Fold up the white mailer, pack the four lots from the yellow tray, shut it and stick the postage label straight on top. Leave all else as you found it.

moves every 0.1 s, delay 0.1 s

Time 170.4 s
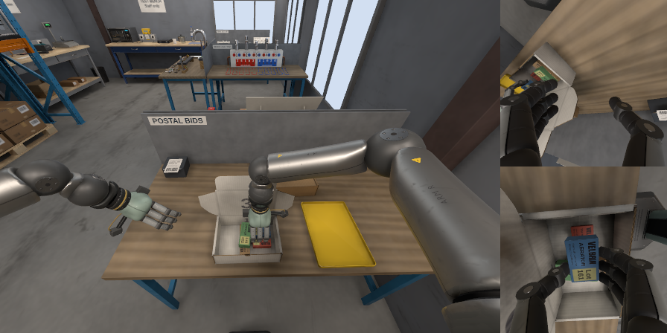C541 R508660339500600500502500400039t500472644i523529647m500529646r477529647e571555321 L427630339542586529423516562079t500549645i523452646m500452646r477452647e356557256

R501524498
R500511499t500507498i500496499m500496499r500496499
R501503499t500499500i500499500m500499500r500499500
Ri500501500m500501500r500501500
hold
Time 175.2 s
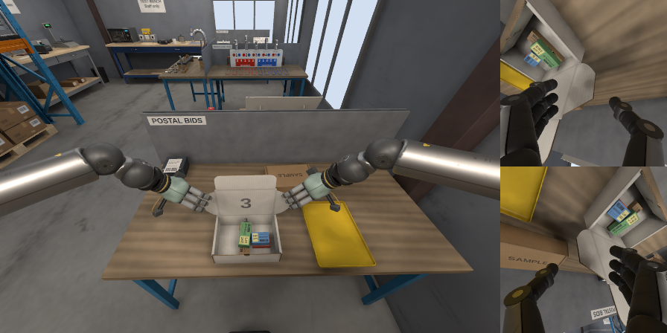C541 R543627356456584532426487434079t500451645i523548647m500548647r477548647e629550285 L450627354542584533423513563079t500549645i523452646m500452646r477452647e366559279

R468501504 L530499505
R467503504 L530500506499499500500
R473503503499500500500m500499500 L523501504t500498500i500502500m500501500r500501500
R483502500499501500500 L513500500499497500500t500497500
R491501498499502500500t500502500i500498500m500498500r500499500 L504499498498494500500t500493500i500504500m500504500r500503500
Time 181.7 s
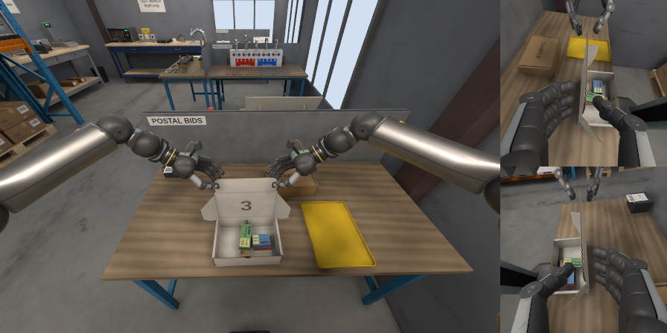C541 R521609358423564496496503600027t500477644i523522646m500522646r477522646e618558297 L470608356577564501503497400026t500522644i523478646m500478646r477478646e376567291

R491506498t500501501i500498500m500498500r500498500 L509507498t500499500i500502500m500502500r500502500
R492506499t500503501i500495500m500495500r500495500 L509508499t500497501i500504500m500504501r500505500
R493506499t500502501r500496500 L508506499t500498502i500503501m500503501
R495504498t500504500i500496500m500496500r500495500e496500504 L505503499i500504500m500504500r500504500
Rt500505500i500495500m500495500r500495500e497499503 Lt500496500i500505500m500505500r500505500
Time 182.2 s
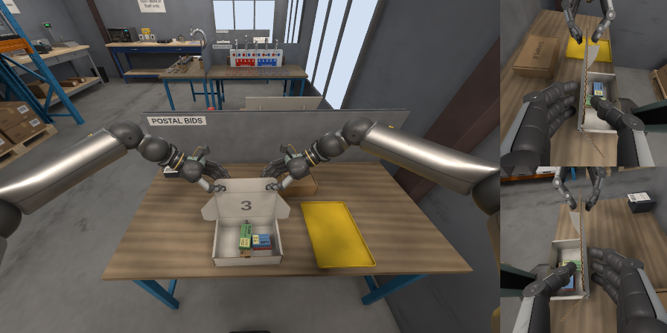C541 R516612358423564496496502600019t500480645i523517646m500517646r477517647e616561299 L475612356577564501503497400019t500519645i523482646m500482647r477483646e378569292

Rt500505500r500496500 Lt500495500i500505500m500505500
Rt500504500i500496500m500496500r500495500 Lt500494500i500505500m500505500r500504500
Rt500505500i500495500m500495500r500495500 Lt500495500i500505500m500505500r500505500
Rt500505500i500495500r500495500 Lt500495500i500505500m500505500r500505500
Ri500495500m500495500r500495500 Lt500495500i500505500m500505500r500505500
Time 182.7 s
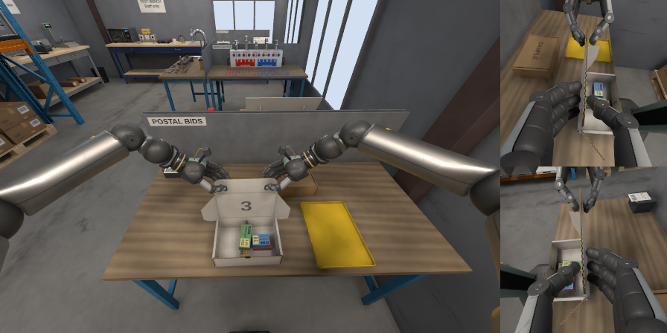C541 R516614358423564496496502600008t500486645i523512646m500512646r477511647e616561299 L476613356577564501503498400006t500513645i523489647m500488647r477488646e379570293

Rt500505500i500495500m500495500r500495500 Lt500495500i500505500m500505500r500505500
Rt500505500i500495500m500495500r500499500 Lt500499500i500502500m500503500r500502500
Rt500504498i500498499m500498499r500497499 Lt500491496i500504498m500504498r500504498
Rt500512494i500495497m500495497r500493497 Lt500483491i500507496m500508496r500507496
Rt500519489i500491495m500491495r500489495 Lt500479488i500510495m500510495r500510495
Rt500520489i500490495m500490495r500489494
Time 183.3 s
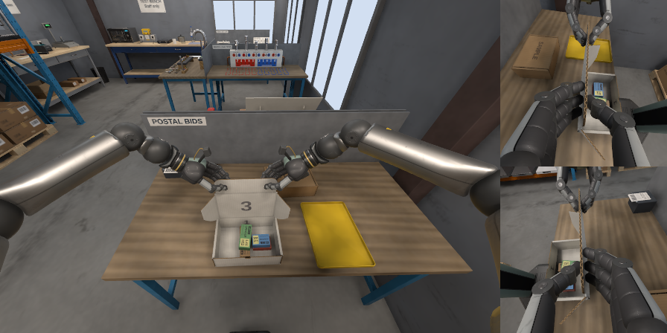C541 R516613358423564496496502600000t500491645i523507647m500507646r477507647e616561299 L476613356577564501503498400000t500509645i523493646m500493647r477493646e379570292

R500499497502500500500i500489495m500490495r500488494 L500499498502500500500t500480489i500511496m500511495r500510496
R501501491511500500500r500488495 L500500491511500500500
R501502484521500501500m500490496 L500502484521500501500i500511495
R501503480525500501500 L500503481525500501500
R501505482526500501500 L500505483526500501500e479505470
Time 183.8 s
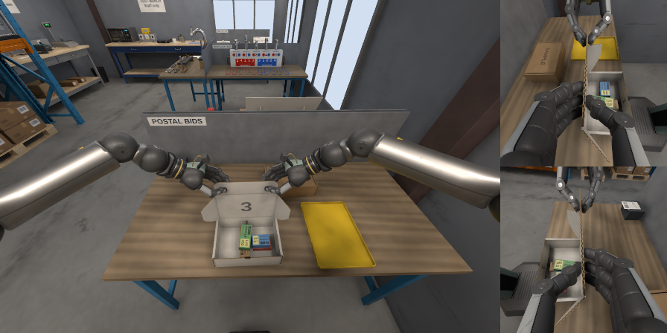C541 R516614354423563509497482598000t500492644i523507646m500507646r477506646e621563293 L476614353576563514503518402000t500508645i523493647m500493646r477494646e374571286

R501507488527500501500e520507473 L500506488527500501500
R501508491527500501500 L500508491527500501500
R501509492526500501500i500486494r500491496 L500509492526500501500
R500511492526500501500 L500511493527500502500i500515493r500507497
R500512494527500501500 L500512495527500502500
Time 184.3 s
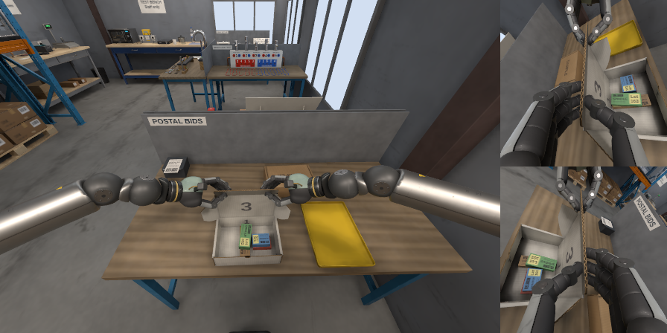C541 R516615350422550537498438578000t500492644i523509647m500507646r477505646e631567280 L476615349576550542503562422000t500508644i523491647m500493646r477495646e364574271

R500512497527500501500 L500512497526500502500
R500513499526500501500 L500513499526500502500
R500513500526501501500 L500513501526500501500
R500513502526501501500e495521497 L499513502526500501500
R500514503526500501500e492522502 L499514503526500502500
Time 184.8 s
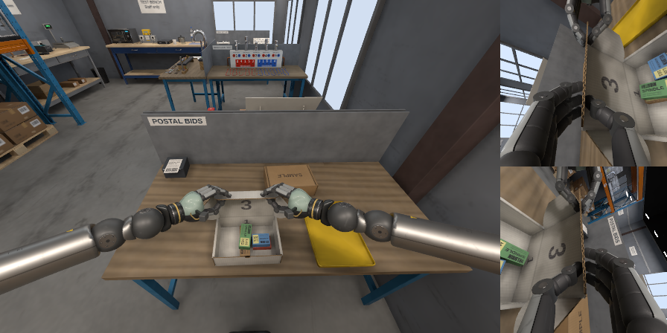C541 R516620350421525556499408540000t500492644i523508646m500507646r477506647e634576271 L476619348575525561502592460000t500508644i523492646m500493646r477494646e362582261

R500515505527500501500 L499515505527499502500i500513495r500509496e511525500
R500515508527501501500 L499515507527499501500
R500515511527501501500 L499515510527500501500
R500514511524501500500t500514493i500490496m500492497r500492496 L499514511524500501500t500485493i500510496m500509496r500507497
R500505505511500500500t500505498i500497499m500497499r500497499 L499506505511500501500t500495498i500503499m500503499r500502499
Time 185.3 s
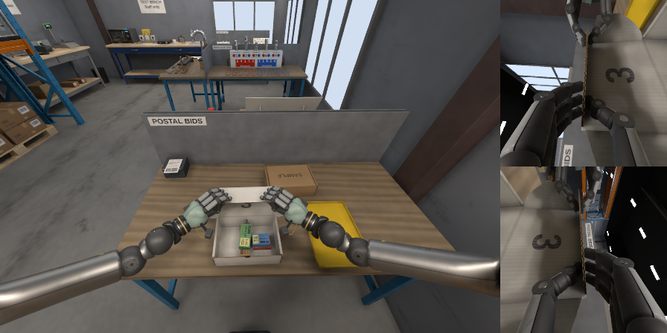C541 R516625354421497561501400496000t500492644i523508646m500507646r477506647e627589274 L476624352575498566500600503000t500508644i523492647m500493647r477494646e368595261

R500496498496500499500t500499500i500501500m500501500r500501500 L500496498496500501500t500501500i500499500m500499500r500499500
R500491493488500499500 L500491493488499500500
R501490491487500499500t500501500i500499500m500499500r500499500 L500490491487499499500t500499500i500501500m500501500r500501500
R503491489488500499500t500501500i500499500m500499500r500499500 L498492488488500500500t500499500i500501500m500501500r500501500
R507493486490500499500t500499500i500500499m500501500r500501500 L493493485490501500500t500500499i500500499m500499500r500499500
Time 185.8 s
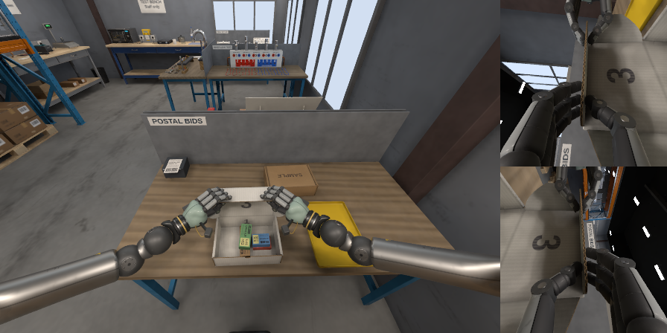C541 R516623353421501562500400502001t500490645i523510647m500509647r477507647e629588273 L476623351574501567500600498001t500510645i523490648m500491647r477493646e367594260

R521494479493500499500t500496499i500503499m500505499r500505500 L480494477493501501500t500504499i500497499m500496499r500495500
R533494474497499497500t500499499i500499499m500501499r500503500 L469494471497502503500t500501499i500501498m500499499r500499500
R531494479506494488500t500496499i500502499m500503500r500505500 L471494477505506513500t500504499i500498498m500497499r500496500
R522495488513488479500t500498500r500503500 L479494488512512523500t500502500m500498500
R517495497516485474500t500494501i500505500m500505501r500506500 L483495496514515528500t500505500i500495499m500495500r500494500
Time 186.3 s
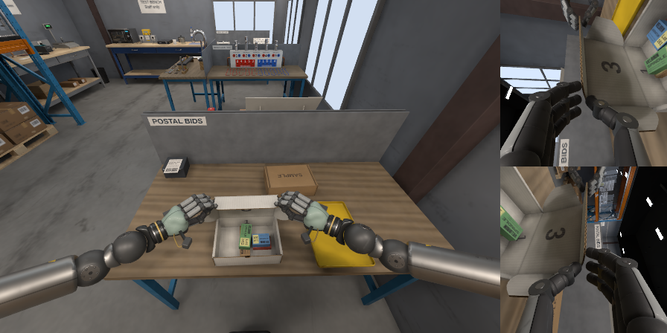C541 R528621343419513558487401504006t500487644i523512647m500511646r477511647e638576262 L464620340577514562486599495006t500513644i523488646m500489646r477490646e358579251

R516495500516485473500t500497501i500502500m500502500r500503500 L484495498514515529500t500503500i500498500m500497500r500497500
R516494498517485472500t500494501i500504500m500505500r500505500 L485494497514515529500t500506500i500495501m500495500r500494500
R515494496517486472500t500497500i500501500m500502500r500501500 L486494495514515528500t500503500i500498501m500497500r500497500
R515495497517486473500t500495500i500504500m500505500r500504500 L486495496515515528500t500506501i500495501m500495500r500494500
R514497499516485474500t500498500i500501500m500502500r500501500 L486497498514516527500t500503500i500498500m500497500r500497500
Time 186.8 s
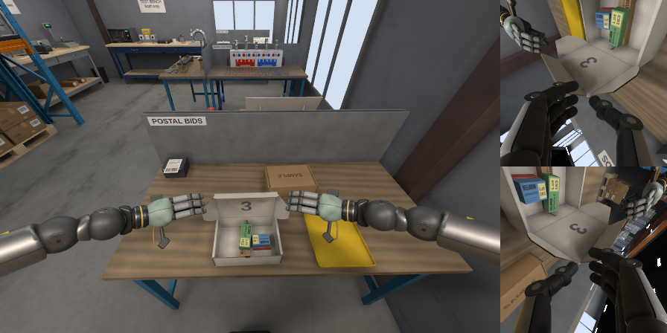C541 R537619341419540544444424467017t500482645i523516646m500516647r477516647e642564255 L456619338578541548442576530017t500518644i523483646m500484646r477484646e354566247

R514499503515481475500t500495500i500504500m500505500r500505500 L485498503513519526500t500506500i500495500m500495500r500495500
R515500507514478476500t500498500i500502500m500502500r500502500 L484500507512522525500t500502500i500498500m500498500r500498500
R515501511513477477500t500495500i500505500m500505500r500505500e493495526 L483501510511524524500t500505500i500495500m500495500r500495500
R514502513512477478500t500498500i500502500m500501500r500501500e491493529 L485502511511524523500t500502500i500498500m500498500r500498500
R512501513513476478500t500495500i500504500m500504500r500504500 L487502512512524523500t500505500i500495500m500495500r500495500e510501535
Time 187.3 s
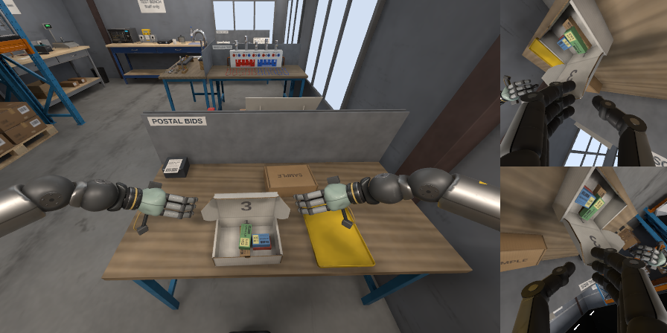C541 R545620344429564529439466428026t500477645i523521646m500521647r477521647e640560261 L447619341569565533435533569027t500523645i523478646m500478646r477478646e355564253

R510502513513476478500t500499500i500501500m500501500r500502500 L490503512511524523500t500502500i500498500m500498500r500498500e512498537
R505502513512474480500t500496500i500505500m500505500r500505500 L494502513510525521500t500504500i500496500m500496500r500496500
R502503513511473482500t500499500i500502500m500502500r500502500 L498503512509528518500t500502500i500498500m500498500r500498500
R499504513509471485500t500496500i500505500m500505500r500504500 L501504513507530515500t500504500i500497500m500497500r500497500
R497504513507469487500t500499500i500501500m500501500r500501500 L502505513506531514500t500502500
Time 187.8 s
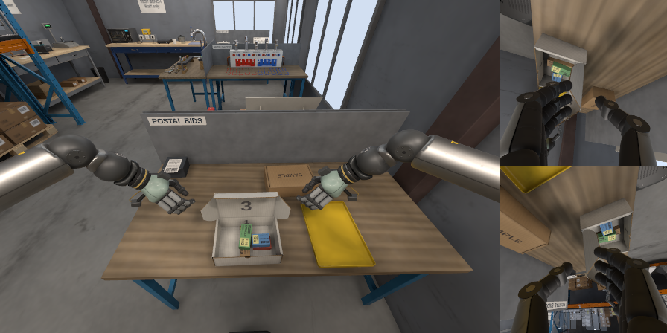C541 R549621351445582515475501403033t500474645i523525647m500525647r477525647e633556278 L443621348554583518471498596035t500527645i523474646m500474646r477474647e362563271

R496504512506468487500t500496500i500504500m500504500r500504500 L504505513505532513500t500503500i500497500m500497500r500497500e527482542
R495504512506468487500t500499500i500501500m500501500r500501500 L504504512505533513500i500498500m500498500r500498500e528470543
R495504511506468488500t500496500i500504500m500504500r500504500 L503504512505533512500t500503500i500497500m500497500r500497500e531464538
R495505511506468490500t500499500i500501500m500501500r500501500e462478533 L504505511504533510500i500498500m500498500r500498500e535465535
R493506511503466493500t500496500i500503500m500503500r500503500e456473533 L506505511502534507500t500502500i500498500m500498500r500498500e541466535
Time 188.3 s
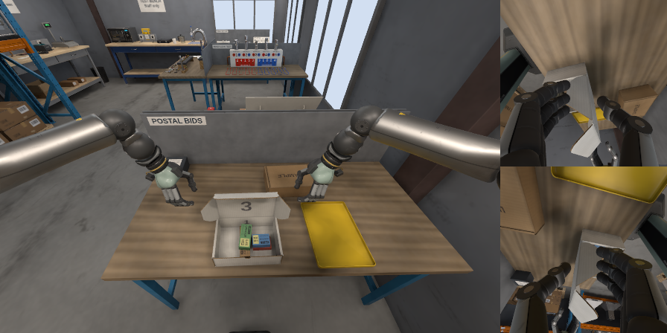C541 R547624358462592496535511407040t500470645i523528647m500529647r477528647e618550298 L445624354538592498532489594042t500531645i523471646m500471646r477471647e376552292

R492505512499466497500t500499500i500501500m500501500r500501500e449475532 L507505512500534503500t500502500e547467534
R490506511497466499500t500497500i500503500m500503500r500503500e440478532 L509506513498534502500i500499500m500499500r500499500e557471534
R488507511497466499500t500499500i500501500m500501500r500501500e431482530 L510507512497534502500t500502500i500498500m500498500r500498500e565480533
R487507510498467499500t500497500i500502500m500502500r500503500e428489525 L512507511498533501500
R488506508498470499500i500502500 L511506509498530501500i500499500r500499500
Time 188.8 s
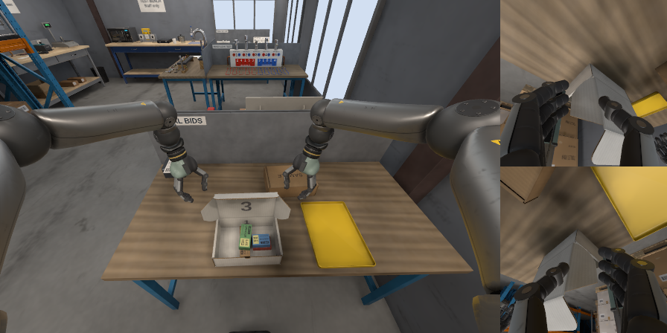C541 R542628363474593476580507441045t500468645i523531647m500531647r477531647e589537314 L449627360526594477578493562046t500533645i523469646m500469646r477469647e403536309

R491502504499480500500 L508503505499521501500
R495500501500490500500 L505500501500510500500
Rm500501500
R499499497
hold
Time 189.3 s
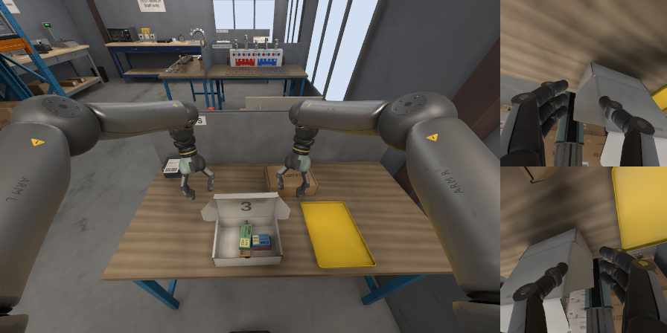C541 R539630366484593467595506469048t500466645i523532647m500532647r477533647e570536319 L452629363517594469594494535048t500533645i523468646m500468646r477468647e421535315

hold
hold
hold
R501500497 L500500497
R502500496 L500499496
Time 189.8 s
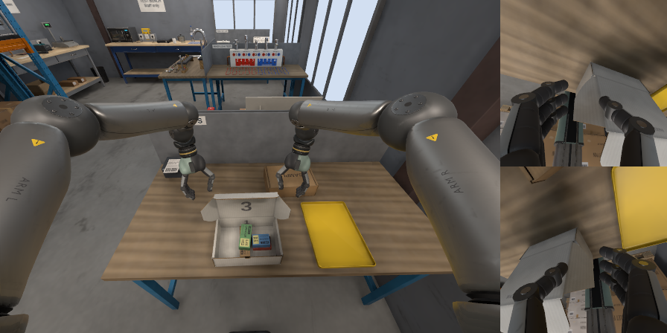C541 R539630366484593467595506468049t500466645i523532647m500532647r477533647e570536319 L452629363517594469594494535048t500533645i523468646m500468646r477468647e421536315

hold
hold
hold
R491503495504499500500 L510503497504504501500t500499500i500501500m500501500r500501500
R483506492507497499500 L520507495509507502500
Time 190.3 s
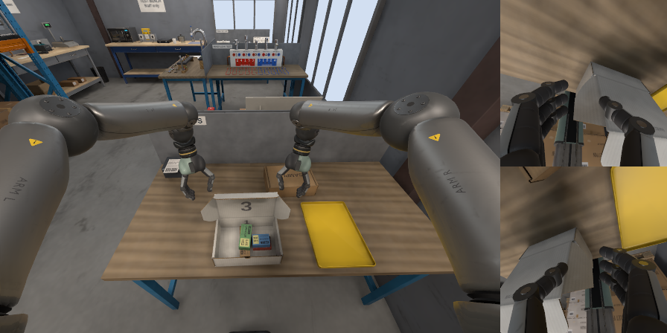C541 R539630366484593468595506468049t500466645i523533647m500532647r477533647e570536319 L452629363517594469594494534048t500533645i523468646m500468646r477468647e420535315

R483506490508497500500 L521506492510507502500t500497500m500502500r500502500
R487505490506500500500 L516505491508504502500t500495500i500502500m500502500r500502500
R491505490501505500500 L510506490502497501500t500497500i500501500
R493506489496510500500t500499500i500501500m500501500 L506506490496490500500t500501500i500499500m500499500r500499500
R494506489493514502500 L504506490493485498500t500504500i500498500m500497500r500497500
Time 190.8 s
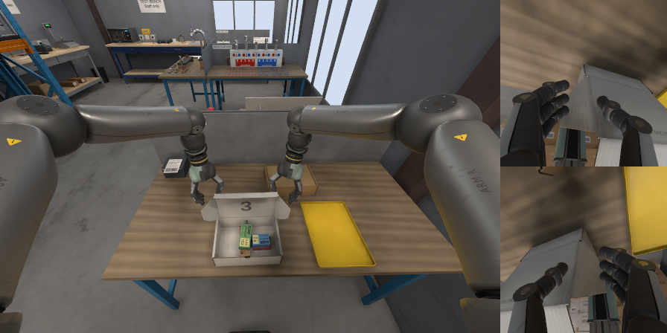C541 R531634362484596476594507467049t500466645i523533647m500532647r477533647e578536318 L461633360512597479595494530042t500530645i523470646m500470646r477470647e416535314

R494505488492517504500i500499500m500500499 L505505489492482496500
R493503488491519507500i500499500m500499500 L506503487491480493500i500498500m500498500
R493501488491519509500t500502500i500498500m500498500r500498500 L506501488491479490500t500501500i500501500m500501500r500501500
R492500491494516510500t500503500i500499500m500499500r500497499 L507500491493480489500i500501500
R492500493496513509500t500507499i500497500m500497500r500495499 L508500493494482490500t500499500
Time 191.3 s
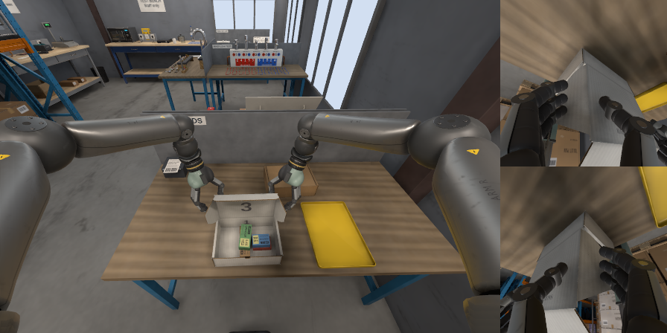C541 R527636356465588469578510438048t500466645i523532647m500532647r477533647e587544316 L464635354532590472578491562048t500533645i523468646m500468646r477467647e407543312

R494500495496510508500t500505499r500496499 L507500494495486491500t500498500r500501500
R496501495497508507500t500505499i500497500m500497500r500495500 L506501495498489491500t500494500i500502500m500502500r500503500
R499502491504504506500t500504499i500497499m500497499r500495499 L504502492503494493500t500495499r500503499
R500503486511500505500t500504499i500497499r500495499 L502503488508497495500t500495499i500503499m500503499r500504499
R501505480517498505500t500498501i500499500m500499500r500498500 L502504481515500495500t500496499i500503499m500503499r500505499
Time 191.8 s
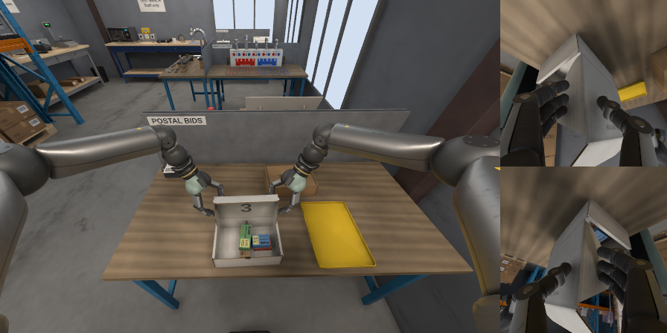C541 R525637353450583476567519428038t500472644i523528646m500528646r477530646e600552310 L467636351551583478562482576042t500529644i523470646m500470646r477467646e394552306

R501508476520497506500 L501507475520503495500i500503500m500503500r500505500
R502511474522496507500 L501511473523504495500t500497500
R502514474523495506500i500499500r500501500 L501514473524505495500i500502500m500502500
R501516475523493504500t500503500m500499500r500499500 L501516474524507497500t500497500i500502500m500502500r500503500
R501519475523492502500t500508498i500497499m500497499r500496499 L501519475524508500500i500503500m500502500r500504500
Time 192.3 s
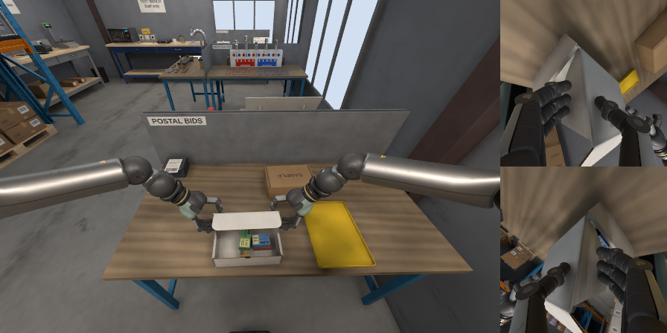C541 R526642342442582504568551448040t500470645i523528646m500528646r477530646e620558295 L468642340558582507564450558035t500526644i523473646m500473646r477471646e374558290

R501520478523491499500t500513497i500494499m500494499r500493499 L501521477524509504500m500502500
R502520481521491496500t500507498i500497499m500497499r500495499 L500520480522509506500i500501500r500504500
R507509489513494496500t500501500i500501500m500501500r500499500 L494509488513506505500t500499500i500499500m500499500r500501500
R511497498t500497501i500502501m500502501 L489496498t500499500m500499500r500500499e494495492
R512490503501500500500t500496501i500502501m500503501r500502500 L488489503t500501500i500498500r500498500e494491493
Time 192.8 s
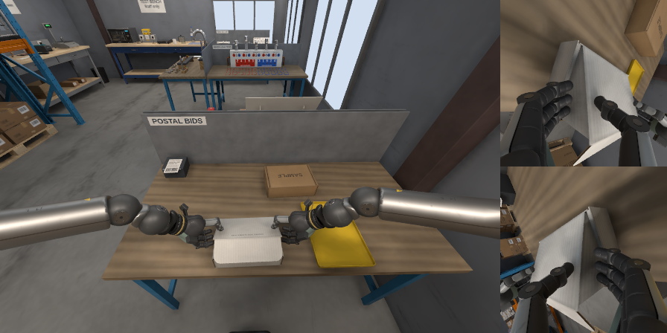C541 R528650335443579523576561476032t500476644i523525646m500525646r477527646e629564285 L466649332555579527574439529033t500525644i523475646m500475646r477472647e366564279

R511489503500501500500m500501501 L490489502t500499500i500499500r500499500e496491495
R508489502496504498500i500501500m500501500 L492489501496496501500t500501500r500499500
R505491500490508497500t500498500i500502500m500502500r500502500 L495490499491491502500t500502500i500499500m500498500r500498500
R503491500486513496500t500494500i500506500m500505500r500505500 L497491500486487503500t500506500i500495500m500495500r500495500
R502492501484515495500t500497500i500502500m500502500r500502500 L498492500483485504500t500503500i500498500m500498500r500498500
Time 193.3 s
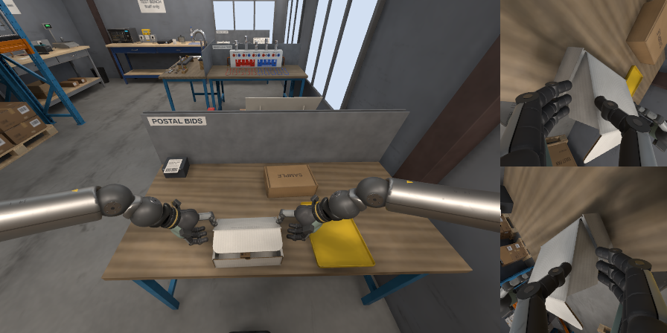C541 R532645336447582520574556464038t500472645i523527646m500527646r477530646e630560283 L462644333551583524572444541036t500527644i523474646m500473646r477470646e365560277

R502492501484516494500t500495500i500504500m500504500r500504500 L498492501483484504500t500505500i500496500m500496500r500496500
R502492500483516494500t500498500i500502500m500502500r500502500e484488522 L498492501483484504500i500498500m500498500r500499500
R502492499483516494500t500495500i500505500m500505500r500505500 L498492499483484504500t500506500i500495500m500495500r500495500
R501491500483516494500t500498500i500502500m500502500r500502500 L499491499483484504500t500503500i500498500m500498500r500498500
R501492500483516495500t500495500i500505500m500505500r500505500 L499492499483484504500t500506500i500495500m500495500r500495500
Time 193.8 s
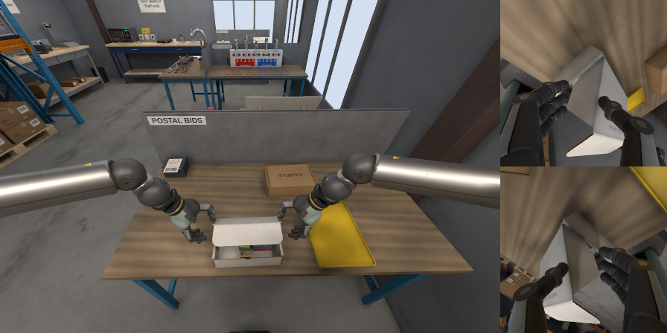C541 R533640336460591507562533429048t500466645i523532646m500532646r477534646e623554292 L460640333540591510557467575047t500533644i523468646m500468646r477466646e371555286

R501493500483517495500t500498500i500502500m500502500r500502500 L499493500482483504500t500503500i500498500m500498500r500498500
R502493500483517494500t500495500i500505500m500505500r500505500 L499493500482483505500t500506500i500494500m500494500r500495500e518492519
R502493500483516494500t500498500i500502500m500502500r500502500 L499493500483484505500t500502500i500498500m500498500r500498500e517491518
R501494499483516495500t500495500i500505500m500505500r500505500 L499494499483484504500t500505500i500495500m500495500r500495500
R501494499484516495500t500498500i500502500m500502500r500501500 L499494499483484503500t500502500i500498500m500498500r500498500
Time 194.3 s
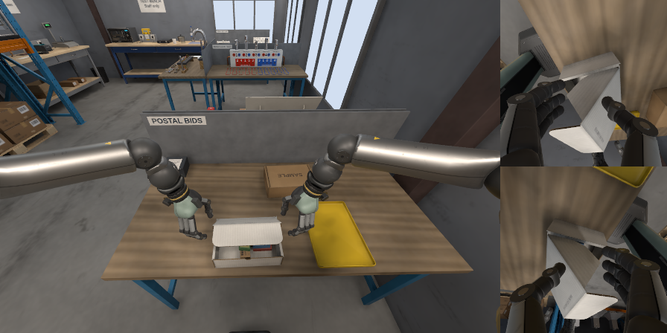C541 R534637336468594488538501407057t500462645i523537646m500537646r477539646e615551300 L460637333532594490532499595056t500538644i523464646m500464646r477461646e379551295

R501494498484515494500t500495500i500505500m500505500r500504500 L499495499483484504500t500505500i500495500m500495500r500495500
R500494499483515494500t500498500i500501500m500501500r500501500e480494514 L499495499483484504500t500502500i500498500m500498500r500498500e516494514
R500495499483516495500t500495500i500504500m500504500r500505500e480487513 L500495498483484504500t500505500i500495500m500495500r500495500e518487513
R501495499484516495500t500498500i500501500m500501500r500502500e483485511 L499494499484485504500t500502500i500498500m500498500r500498500e515489511
R501495498484516495500t500495500i500505500m500505500r500505500e482489510 L499495498484485504500t500505500i500495500m500495500r500495500e517491511
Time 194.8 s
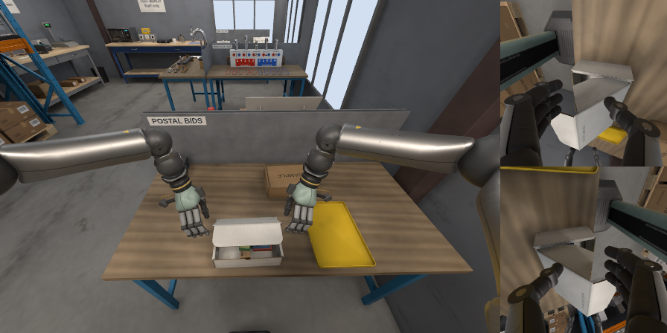C541 R535635335470590467508468406065t500458645i523541646m500541646r477543646e606548306 L459634332532590469501532595065t500542644i523459646m500459646r477456646e386548301

R501496497486514495500t500493500i500507500m500507500r500507500e484492509 L499497497485486503500t500507500i500493500m500493500r500493500e513495508
R501497498491509497500t500490500i500510500m500510500r500510500e487495506 L500497499491491502500t500510500i500490500m500490500r500490500
R501499499496504499500t500488500i500511500m500511500r500511500 L500498499496496501500t500512500i500489500m500489500r500489500
Rt500489500i500510500m500510500r500509500 Lt500511500i500491500m500491500
R500500498500500500500m500506500r500505500 Lr500496500
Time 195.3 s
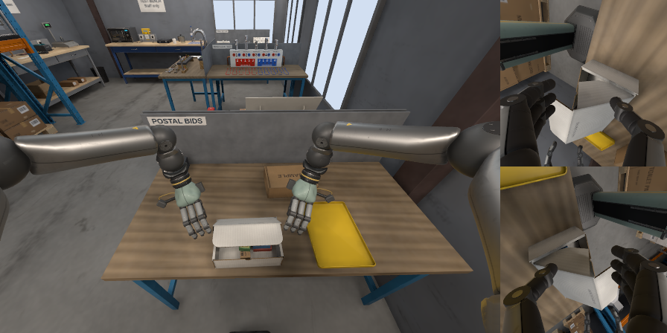C541 R535633334468584457489452413083t500449645i523550647m500550647r477552646e601544309 L459633332534585459483548586083t500551644i523449646m500449646r477447647e391545304

Rt500496500i500503500r500501500 L500499498500500500500r500499500
hold
R500499499 L500500499
hold
hold
R500498500
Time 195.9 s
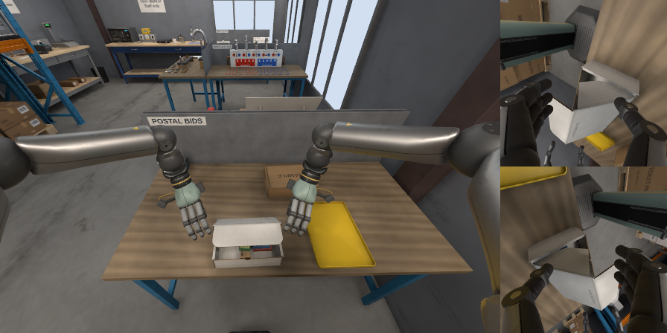C541 R535633334468584457489452413095t500443645i523556647m500556647r477556646e601544310 L459633332534584459483549586096t500558644i523444646m500444646r477443647e391546304

hold
hold
hold
R485499498499500500500t500497500i500502500m500503500r500502500 L514499499t500502500i500497500m500498500r500498500
R471498498t500499500i500501500m500501500r500501500 L529498500499500500500t500500501i500499500m500499500r500501500
R467498498t500496500i500504500m500504500r500504500 L532499500t500504500i500496500m500496500r500497500
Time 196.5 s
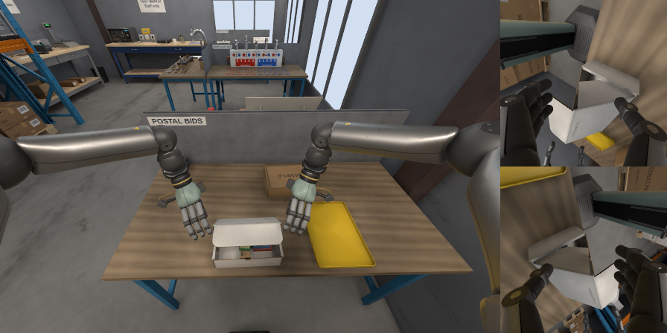C541 R533633335468584456489451413096t500442645i523556647m500556647r477557646e599544311 L461633332534584459483548586097t500558644i523444646m500444646r477443647e392546305

R471498499499500500500t500499500i500501500m500501500r500501500 L529499500499500500500t500501500i500499500m500499500r500499500
R477498498t500496500i500504500m500504500r500504500 L523499499t500504500i500496500m500496500r500496500
R481498498499500500500t500499500i500501500m500501500r500501500 L519499499499500499500t500501500i500499500m500499500r500499500
R488499498t500496500i500504500m500504500r500504500 L512499498t500504500i500496500m500496500r500496500
R493499498499500500500t500499500i500501500m500501500r500501500 L507500498499499500500t500501500i500499500m500499500r500499500
